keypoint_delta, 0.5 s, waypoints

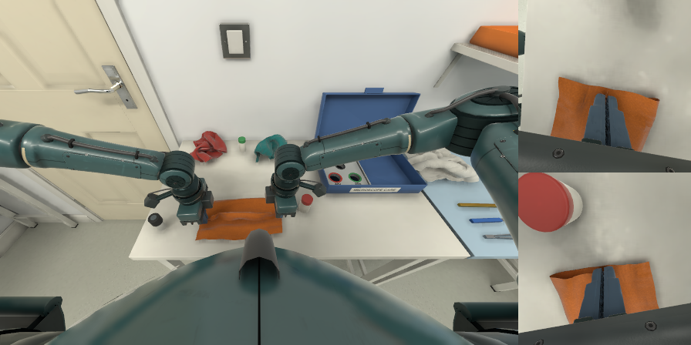R 60 467 259, -2 100 -1, 8 -1 -100, 2. L -162 468 241, 1 100 0, -6 0 100, 2. Base. Head 0 48. Camera 488, 0 74 67, 100 0 0

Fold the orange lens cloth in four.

R500508501499500515501500485 L500507501498501515500501485 B500500500 E499500
